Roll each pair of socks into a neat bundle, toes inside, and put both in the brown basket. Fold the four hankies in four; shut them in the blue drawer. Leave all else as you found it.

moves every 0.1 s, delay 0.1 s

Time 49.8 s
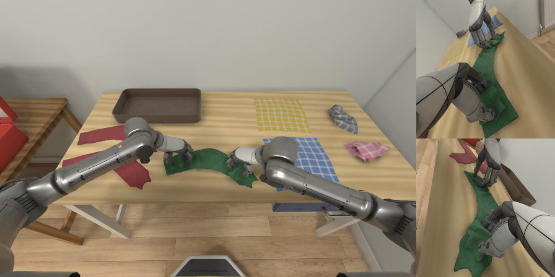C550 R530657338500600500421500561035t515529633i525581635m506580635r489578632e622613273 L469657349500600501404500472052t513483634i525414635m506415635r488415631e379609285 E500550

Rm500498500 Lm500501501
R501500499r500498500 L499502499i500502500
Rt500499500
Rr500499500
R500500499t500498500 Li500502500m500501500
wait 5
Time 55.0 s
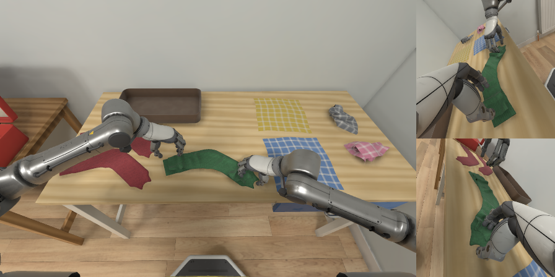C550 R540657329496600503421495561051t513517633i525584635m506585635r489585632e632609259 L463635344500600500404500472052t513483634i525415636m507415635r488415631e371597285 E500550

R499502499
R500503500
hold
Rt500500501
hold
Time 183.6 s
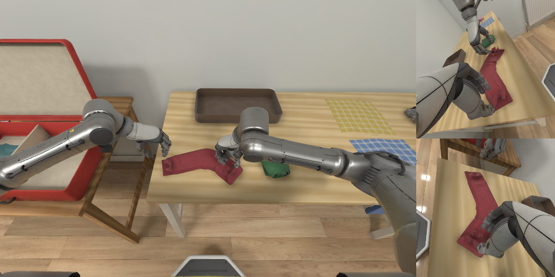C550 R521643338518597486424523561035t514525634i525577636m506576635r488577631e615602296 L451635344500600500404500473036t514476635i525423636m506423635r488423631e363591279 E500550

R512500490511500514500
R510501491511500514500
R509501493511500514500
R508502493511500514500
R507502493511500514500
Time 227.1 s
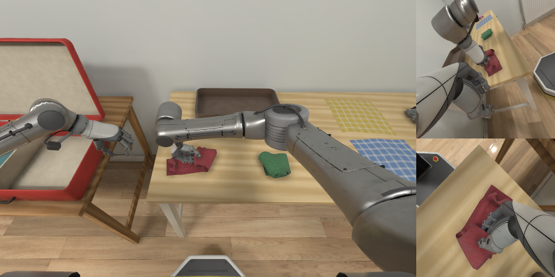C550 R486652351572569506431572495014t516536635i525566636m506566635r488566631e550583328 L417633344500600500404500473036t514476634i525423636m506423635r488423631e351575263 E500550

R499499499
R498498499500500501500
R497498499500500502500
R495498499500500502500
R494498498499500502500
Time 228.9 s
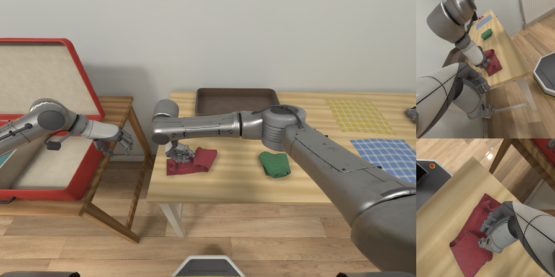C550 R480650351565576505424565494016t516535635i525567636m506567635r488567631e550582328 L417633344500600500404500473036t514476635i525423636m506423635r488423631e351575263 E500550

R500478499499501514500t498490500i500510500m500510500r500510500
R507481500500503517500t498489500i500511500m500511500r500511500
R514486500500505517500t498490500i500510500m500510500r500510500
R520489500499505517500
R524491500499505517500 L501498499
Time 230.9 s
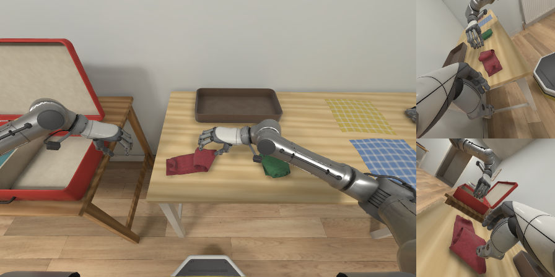C550 R500640351450586511416449518049t513518635i525584636m506584635r488584631e614611286 L417633344500600500404500473036t514476635i525423636m506423635r488423631e350575263 E500550

hold
hold
R501500499
hold
R501502498t500498499i500502500m500502500r500502500
R501505497500501501500
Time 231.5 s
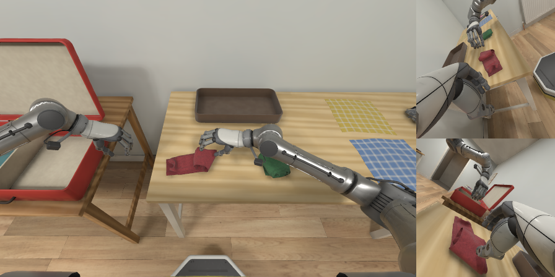C550 R501640351448585511417447518049t513518635i525584636m506584635r488584631e615611286 L417633344500600500404500473036t514476635i525423636m506423635r488423631e351575263 E500550

R501509497
R500512497500502501500t500499500
R500514497
R500514497500502501500
R500513498
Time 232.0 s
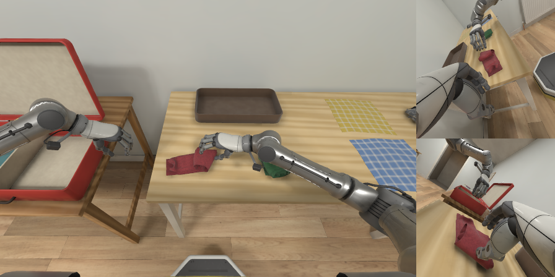C550 R501647350447584513418446520053t513516634i525585636m507586635r488586631e614615282 L417633344500600500404500473036t514476635i525423636m506423635r488423631e351575263 E500550

R500513498
R499510499
R499507500
R500503500
R501500499
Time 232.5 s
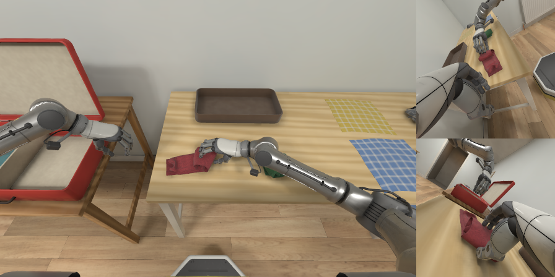C550 R500653350447584513419445521053t513516634i525585636m507586635r488586631e612617282 L417633344500600500404500473036t514476635i525423636m506423635r488423631e351575263 E500550

hold
hold
R500500499t500502500i500498500m500498500r500498500
Rt501505500i500495500m500495500r500495500
R500500499i500495500m500495500
R500501499t501504500i500494500m500495500r500495500
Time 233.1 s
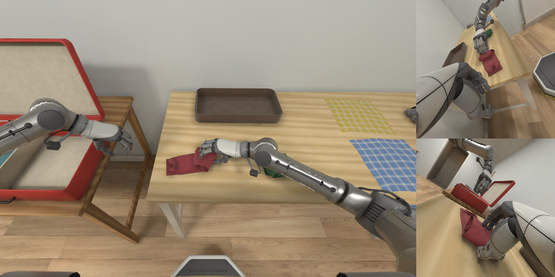C550 R500653350447584513419445521046t514520634i525581636m507582635r488582631e612617282 L417633344500600500404500473036t514476635i525423636m506423635r488423631e351575263 E500550

Rt501504500i500494500m500495500r500495500
R500501499i500494500m500495500r500495500
Rt501504500i500494500m500495500r500495500
R501501499t501504500i500494500m500495500r500495500
R501501499i500494500m500495500r500495500
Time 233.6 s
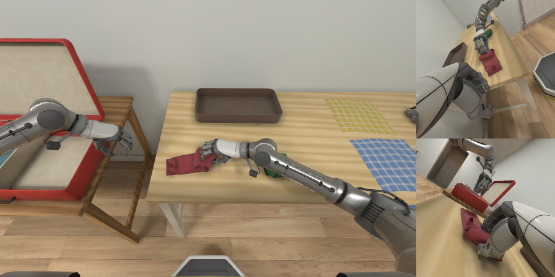C550 R500654350447584513419445521032t514525634i525573636m506574635r488574631e612617282 L417633344500600500404500473036t514476635i525423636m506423635r488423631e351575263 E500550

R500501499t501504500i500493500m500495500r500495500
Ri500493500m500495500r500495500
R500501499t501504501i500493500m500495500r500495500
Rt501504500i500493499m500495499r500495500
R500501499t501505500i500492499m500494500r500495500
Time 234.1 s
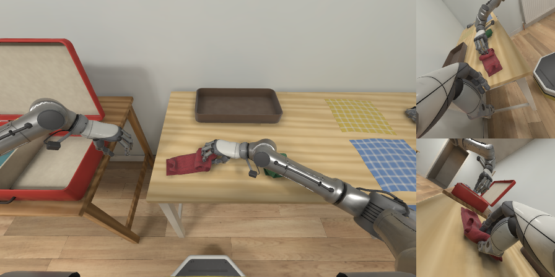C550 R499655350447584513419445521018t515530634i525563636m506567635r488566632e611617282 L417633344500600500404500473036t514476635i525423636m506423635r488423631e351575263 E500550

Rt501506500i500493499m500495500r500494500
R500501499i500494500m500495500r500494500
R500501499t501505500i499494500m500494500r500494500
R500502499t501506500i499493499m500494500r500494500
Rt501507500i499493498m500494500r500494500
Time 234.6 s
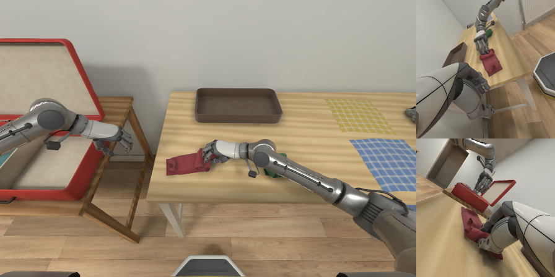C550 R499655350447584513419445521008t516535635i526558637m507560636r488558632e611618282 L417633344500600500404500473036t514476635i525423636m506423635r488423631e351575263 E500550

R500503499t500503499i499496499m500493499r500494500
Rm500492499
Rt501509498i498494498m500496498
Rt502515497i498491497m499496497
Rt502520495i497488496m499495496
Rt502520494m499493496 L501499499
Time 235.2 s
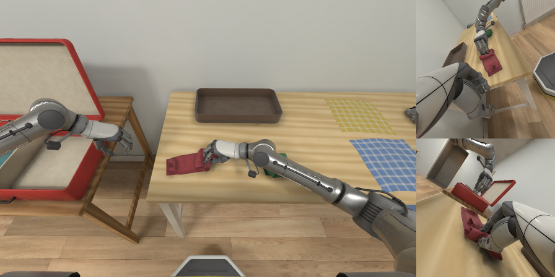C550 R499655350447584513419445521005t516536635i526557637m507558637r488553632e611618282 L417633344500600500404500473036t514476635i525423636m506423635r488423631e351575264 E500550

Rt502519494
Rt502519494
Rt502519494
Rt502519494
Rt502519494
Rt502519494
Rt502519494
Rt502519494
R499500499500499497500t502519494
R498497499499498493500t502519494
R497494499498497489500t502519494
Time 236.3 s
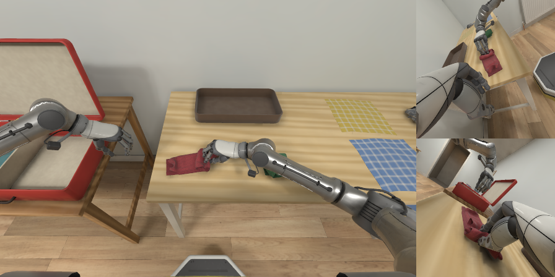C550 R499655350451586512416449520004t516537635i525557636m506558636r488553632e610617284 L417633344500600500404500473036t514476635i525423636m506423635r488423631e351575264 E500550

R496492499497497485500t502519494
R495490500497497484500t502519494
R494489500497496484500t502519494
R494489500497496484500t502519494
R494490499497496484500t502519494
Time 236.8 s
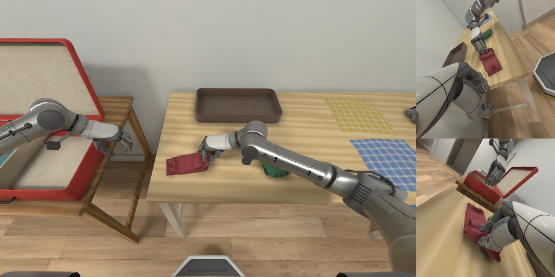C550 R497651350477597504404477516004t516537635i525556636m506557636r488552632e605610296 L417633344500600500404500473036t514476635i525423636m506423635r488423631e351575263 E500550

R494491499498496484500t502519494
R493491499498496483500t502519493
R493491499498496484500t502520493
R492491499499496484500t502520493
R491491498499496484500t502519494
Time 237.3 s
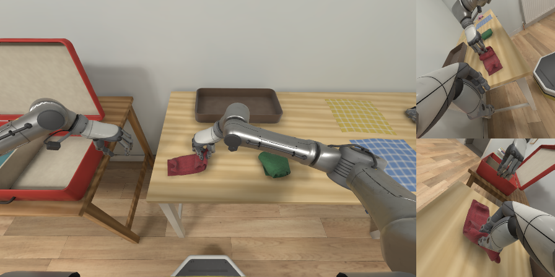C550 R494647350508600500401508509004t516537635i525556636m506557636r488552632e594600312 L417633344500600500404500473036t514476635i525423636m506423635r488423631e351575263 E500550

R490491498499496483500t502519494
R490493498499496483500t502519494
R489494498499496484500t502519494
R489496498499496484500t502519494
R489498497500496484500t502519494
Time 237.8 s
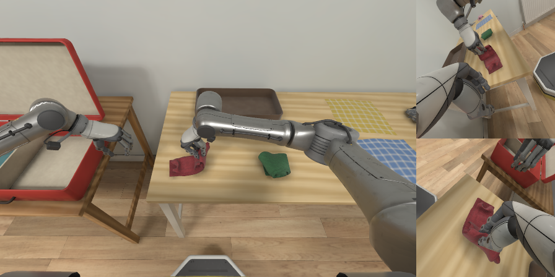C550 R489644349538592500408538501004t516537635i525556636m506557636r488552632e576590324 L417633343500600499404500473036t514476635i525423636m506423635r488423631e351575263 E500550

R488499497500496484500t502519494
R487500497501496484500t502519494
R487501497501495484500t502519494
R487502497501495485500t502519494
R489502497501496487500t502519494
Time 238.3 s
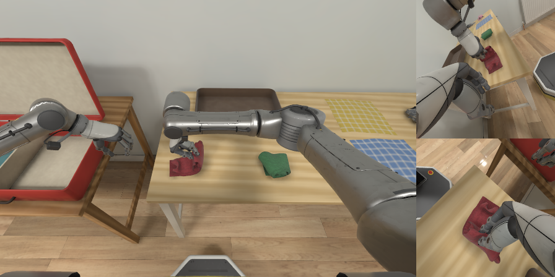C550 R483644349564577505424564495003t516537635i525556636m506557636r488552632e555583328 L417633343500600500404500473036t514476635i525423636m506423635r488423631e351575263 E500550

R492501497501497491500t502519494
R496500498501498495500t502519494
Rt502519494
Rt502519494
Rt502519494
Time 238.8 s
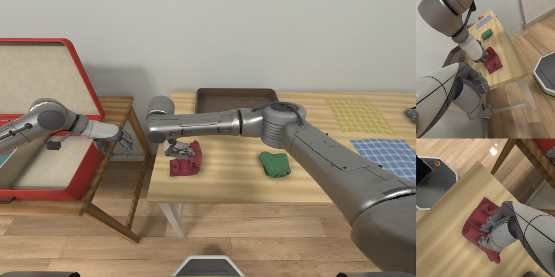C550 R481644348571570508430571493003t516537635i525556636m506557636r488552632e547581328 L417633343500600500404500473036t514476635i525423636m506423635r488423631e351575263 E500550

Rt502519494
Rt502519494
Rt502519494
R500500497t502519494
R499502496t502519494
R498504495499499499500t502519494
R496505495t502519494
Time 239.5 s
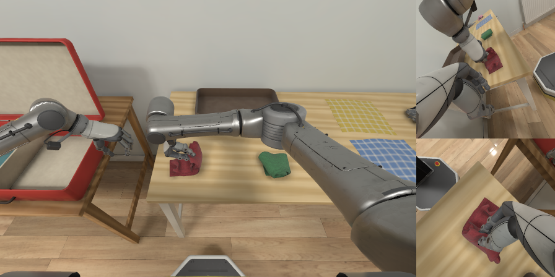C550 R481645347571570507430571493003t516537635i525556636m506556636r488552632e546582328 L417633343500600500404500473036t514476635i525423636m506423635r488423631e351575263 E500550

R494505496500499500500t502519494
R494505497500499500500t502519494
R494505497500499500500t502519494
R493505497t502519494
R493504497501499501500t502519494
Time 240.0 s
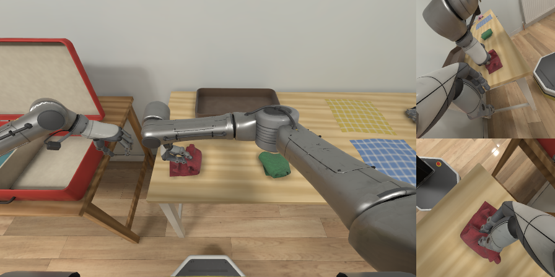C550 R477648346571570508431572491003t516537635i525556636m506556636r488552632e542583327 L417633343500600500404500473036t514476635i525423636m506423635r488423631e351575263 E500550

R493504497t502519494
R492503497500499501500t502519494
R492503498t502519494
R494502498500500501500t502519494
R496501498t502519494
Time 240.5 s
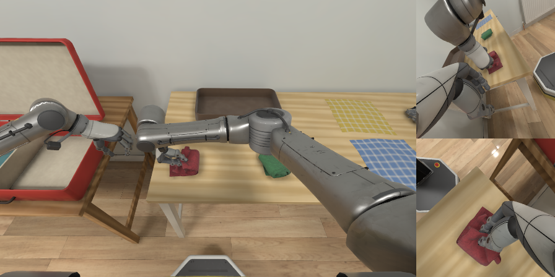C550 R472651345570570509430571490003t516537635i525556636m506556636r488552632e538585326 L417633343500600500404500473036t514476635i525423636m506423635r488423631e351575263 E500550

Rt502519494
Rt502519494
Rt502519494
Rt502519494
Rt502519494
Rt502519494
Rt502519494
Rt502517495i498491497m500497498r500501500
Rt501508497i500501499m500503499r500507500
Rt500501499i500508500m500508500r500515501
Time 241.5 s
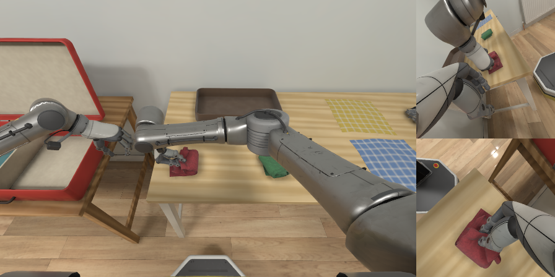C550 R471651345570571509430570491004t516537635i525556636m506558635r488554632e538585325 L417633344500600500404500473036t514476635i525423636m506423635r488423631e351575263 E500550

Rt500499499i500511500m500508500r500512500
Ri500513499m500507500
Rt500498500i500508498m500503500
Rt500499500i500500499
Rm500499500
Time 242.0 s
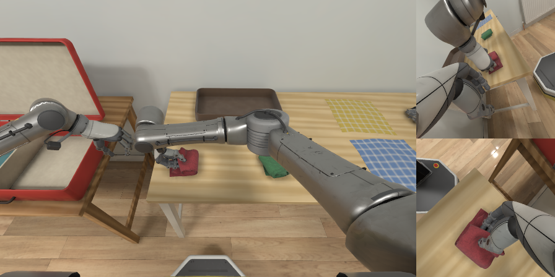C550 R471651345570571509430571491017t516535634i525569635m506567635r488566632e538585325 L417633344500600500404500473036t514476635i525423636m506423635r488423631e351575263 E500550

Rt500504499i499500500r500499499
Rt501509498i499498499m500498499r500497499
Rt501514496i499496498m500497498
Rt501513496i500494498m500497498
R500499498500500501500t500508497i500496499
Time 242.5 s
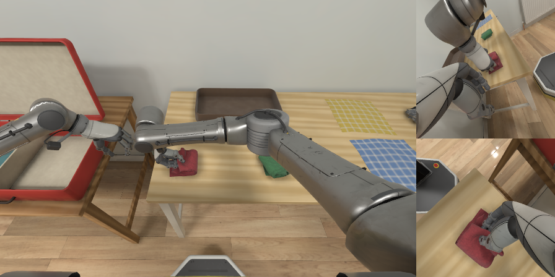C550 R471651345570571509430571491006t518543632i524565634m506565634r488563631e538585325 L417633344500600500404500473036t514476635i525423636m506423635r488423631e351575263 E500550

R498499498t500506498m500498500
R497499499500500501500t500506498i499498500
R495498498500500502500t500505499
R495497498500500503500t500503499
R495498498500500503500t499501500i500499500r500499500
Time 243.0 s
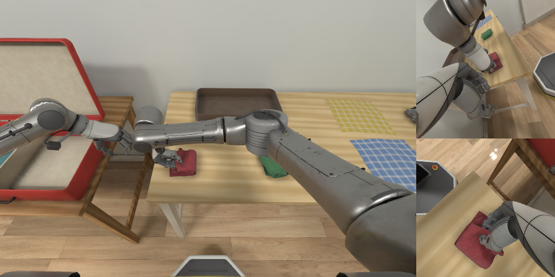C550 R469651345568573509427568490006t517543633i524566635m506565635r488563631e537585325 L417633344500600500404500473036t514476635i525423636m506423635r488423631e351575263 E500550

R495498498500500502500t499500500i501500500m500499500
R495498498500500502500t499499500
R495498498500500502500i500501500
R496498498500500502500t499499500
hold
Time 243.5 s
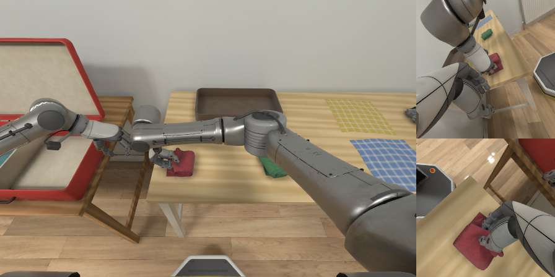C550 R466651344565576509425565490009t517541633i525567635m506565635r488562631e536585325 L417633344500600500404500473036t514476635i525423636m506423635r488423631e351575263 E500550

Rt500499501
hold
Ri500501500
Rr500499500
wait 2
R499493499499500503500t500498500i500501500m500501500r500501501
R498486499499500506500t498490501i501507501m500509501r500510501
R499480499499500510500t497481500i500514501m500517501r500518501
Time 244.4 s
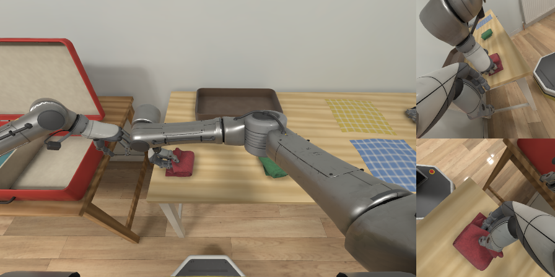C550 R465649344562578508423563489012t517538634i525569635m506565635r488562631e538585325 L417633344500600500404500473036t514476634i525423636m506423635r488423631e351575263 E500550

R501477499498500514500t497480499i500516500m500517500r500521500
R507479500498501516500t498486499m500513500e533502504
R514484502498502517500r500508499e541506502
R520488503498502518500i500501500m500503500
R523490503498502518500t500499500
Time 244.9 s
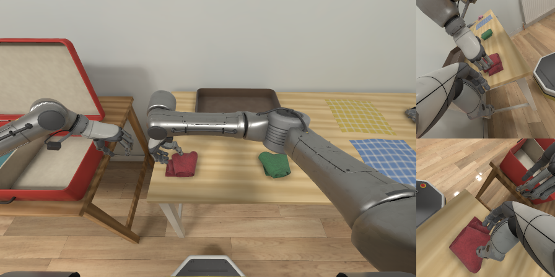C550 R467639345538592505408539489053t513517634i525586635m506585636r488585631e558588327 L417633344500600500404500473036t514476635i525423636m506423635r488423631e351575263 E500550

R524491503497502518500
R523494502497502518500
R519497502498502518500
R516499501499502518500
R514500501499502518500
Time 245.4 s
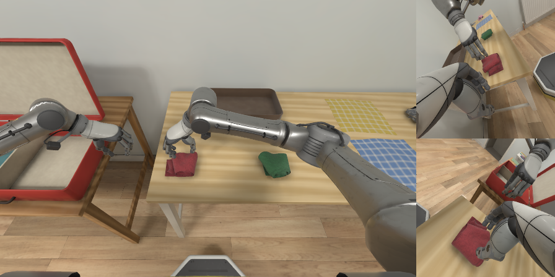C550 R476636346505600501400505492053t513516634i525586635m506586636r488586631e582598318 L417633344500600500404500473036t514476635i525423636m506423635r488423631e351575263 E500550

R512501500498501518500
R511502500498501518500
R511502501499502518500
R510503500499502518500
R508504500499502517500
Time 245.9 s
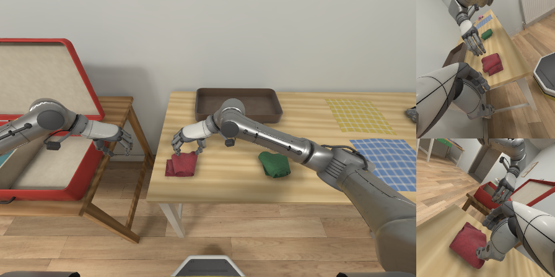C550 R481637347471596499404471495053t513516634i525586635m506586636r488586631e595608305 L417633344500600500404500473036t514476635i525423636m506423635r488423631e351575263 E500550

R506504500499501514500
R504503499499501510500
R502501499500501505500
hold
hold
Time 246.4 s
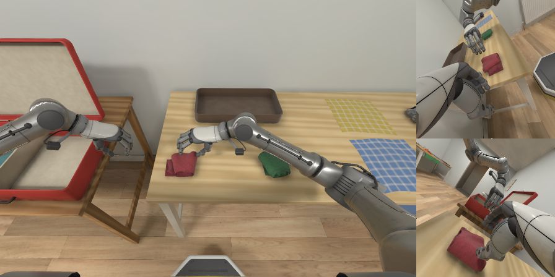C550 R482638347453588499412453497053t513516634i525586635m506586636r488586631e597613299 L417633344500600500404500473036t514476634i525423636m506423635r488423631e351575263 E500550

R500501498500499498500t500502500i500498500m500498500r500498500
R499503497500499495500t501505500i500495500m500494500r500495500
R498505496501499491500t501509500i500492500m500491500r500492500
R497507495501499489500t502510500i500490500m500489500r500490500
R497507495501498488500t502510500i500490500m500494500r500490500
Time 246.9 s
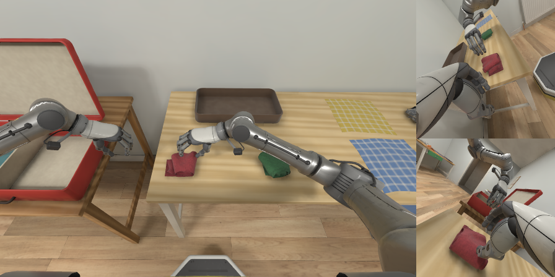C550 R481641346462592499408462496040t514522634i525579635m506579636r488580631e595611302 L417633344500600500404500473036t514476635i525423636m506423635r488423631e351575263 E500550

R497507495500498488500t500503500i500495500m500494500r500495500
R497507497501498488500t500502500i500496500r500497500
R497508497501498488500i500499500m500499500
R497508498501499489500t500506499i500496499m500498499
R498508498501499491500t500501500i500499500m500499500
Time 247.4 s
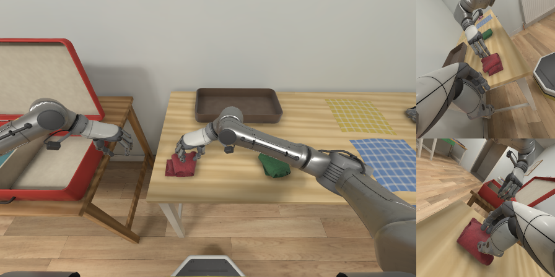C550 R480646345484599499402484492027t515529634i525571635m506572636r488572631e589607309 L417633344500600500404500473036t514476635i525423636m506423635r488423631e351575263 E500550

R499509498501499493500t500502500i500498500m500498500
R498508499501499494500t500506498i500496499m500497499
R497508499500499493500t500500501i500501500m500500499
R495506499501499494500m500501500
R493503498501500497500t499496501
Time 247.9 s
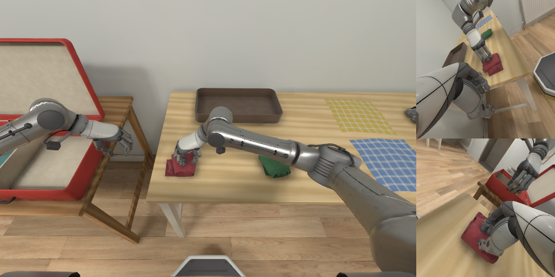C550 R479651345498600499401498490020t516533634i525568635m506569634r488572631e583605313 L417633344500600500404500473036t514476635i525423636m506423635r488423631e351575263 E500550

R492502497500500499500
R491501498
R491500498
R490499498500500499500
R490499498501500497500t500501500
